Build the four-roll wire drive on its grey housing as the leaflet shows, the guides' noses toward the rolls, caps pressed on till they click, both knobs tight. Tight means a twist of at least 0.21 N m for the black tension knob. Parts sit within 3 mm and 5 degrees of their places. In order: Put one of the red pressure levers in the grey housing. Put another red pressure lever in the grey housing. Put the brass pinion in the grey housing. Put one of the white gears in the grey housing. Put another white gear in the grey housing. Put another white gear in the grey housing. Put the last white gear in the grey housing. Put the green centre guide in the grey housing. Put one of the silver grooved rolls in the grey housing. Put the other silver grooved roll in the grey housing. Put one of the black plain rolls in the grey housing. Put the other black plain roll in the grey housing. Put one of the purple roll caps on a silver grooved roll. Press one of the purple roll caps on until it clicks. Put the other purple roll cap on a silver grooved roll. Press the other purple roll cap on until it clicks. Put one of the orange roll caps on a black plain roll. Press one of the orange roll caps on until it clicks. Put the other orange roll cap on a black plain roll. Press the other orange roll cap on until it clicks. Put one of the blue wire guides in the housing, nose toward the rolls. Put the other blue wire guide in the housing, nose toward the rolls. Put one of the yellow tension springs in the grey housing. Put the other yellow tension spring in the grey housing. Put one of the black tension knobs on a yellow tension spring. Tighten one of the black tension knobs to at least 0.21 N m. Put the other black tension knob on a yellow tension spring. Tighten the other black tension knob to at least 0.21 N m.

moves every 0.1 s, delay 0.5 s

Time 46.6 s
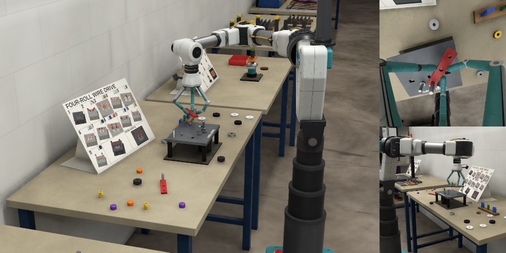C520 R499701811501600500588499548025t500478667i515510667m486509667e560622874

R501499499
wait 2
R501500498499500499500
R501500498499500497500
R501501498499500496500
R501501498499500496500
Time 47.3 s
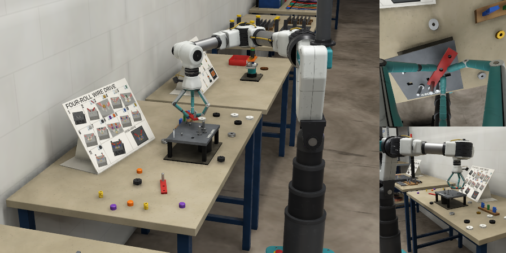C520 R499703812500600500588500548025t500478667i515510667m486509667e561623875

hold
hold
hold
hold
hold
R501499500
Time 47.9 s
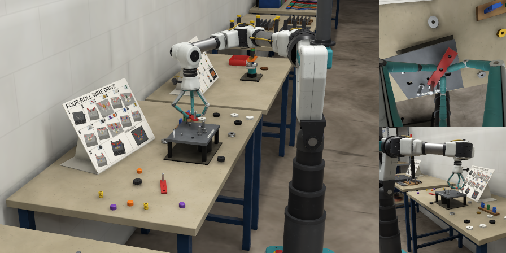C520 R499704811504600499588497548025t500478667i515510667m486509667e560624874

R501500500
R501502499
R501504499
R501505499
R501505499
R501505499
R501505499
R501505499
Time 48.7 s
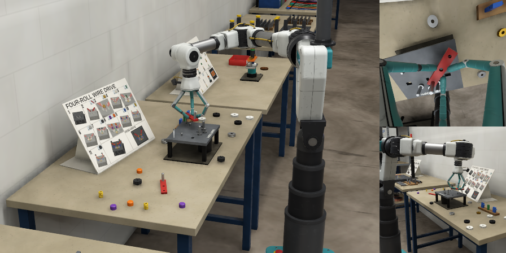C520 R499705811505600498588496548025t500478667i515510667m486509667e560624874

R501504499
R501504499
R501504499
R501505499
R501505498
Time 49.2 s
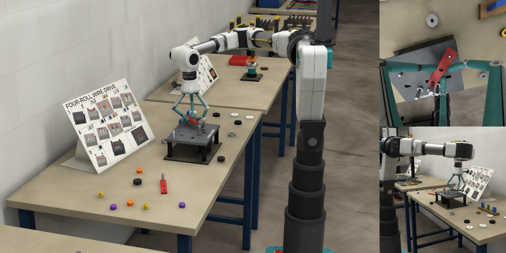C520 R499708811505600498588496548025t500478667i515510667m486509667e559625874

R501505498
R501505499
R501505499
R501504499
R501504499i498498499m502498498
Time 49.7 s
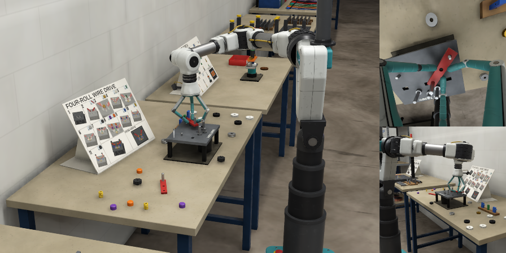C520 R500710811505600498588496548025t500478667i515510667m486509667e559626874

hold
hold
R501499499
hold
hold
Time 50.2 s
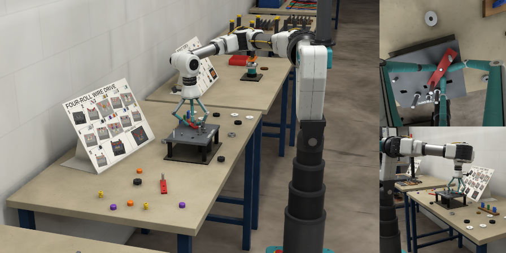C520 R500713811505600498588496548025t500478667i515509667m486509667e559628873

hold
R501500499t500503499i499499499m501498499
Rt500501500i500499500m500499500
Rt500499500i501500500m499500500
R501499499t500498500i501501500m499501500
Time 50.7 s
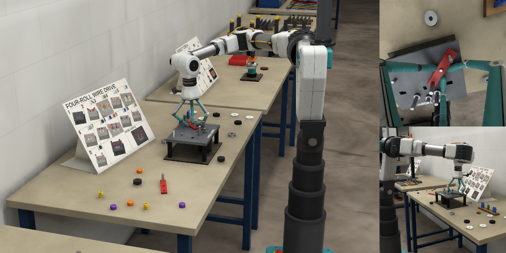C520 R499714811505600498588496548024t500478667i515510667m487510666e559628873

Rt500498500i502501500m498501500
R501497499t500497500i503501500m497501500
R501491499t500494500i506503500m493503500e501495501
R501483499i506503500m493503500e500490501
R501472499t500499501m495502501e502489502
R501462497i502500501e502488502
R499452491500502500500t500502500e497485499
R497448482500504500500e488483493
